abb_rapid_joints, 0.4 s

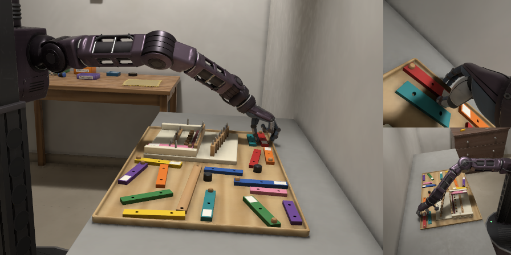R joints 9 99 -48 63 -111 32 -110, 300 -751 26, 4 -13 -99, 28 -95 13, 34, tips 12 16 105, 20 62 105, 5 62 105, -9 34 55, -18 33 50. Torso joints 542. Base. Camera -951 -922 401, 91 31 -27, 33 -94 4
MoveAbsJ [9.2,99.1,-47.6,63.1,-110.9,32.0,-109.6], vmax, fine, tool0;
g_MoveTo 33.6;
Set_thumb [12.2,16.1,104.8];
Set_index [19.9,62.2,105.3];
Set_middle [5.1,62.4,105.4];
Set_ring [-8.7,33.5,55.4];
Set_little [-17.6,32.5,50.0];
Set_torso [541.9];
Set_base [0.0,0.0,0.0];

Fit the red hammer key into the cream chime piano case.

MoveAbsJ [8.8,102.1,-50.7,68.5,-113.6,31.0,-102.4], vmax, fine, tool0;
g_MoveTo 33.4;
Set_thumb [12.1,16.2,104.8];
Set_index [20.0,62.6,105.6];
Set_middle [5.0,62.7,105.4];
Set_ring [-8.7,33.5,55.1];
Set_little [-17.7,32.8,49.4];
Set_base [0.1,0.1,0.0];
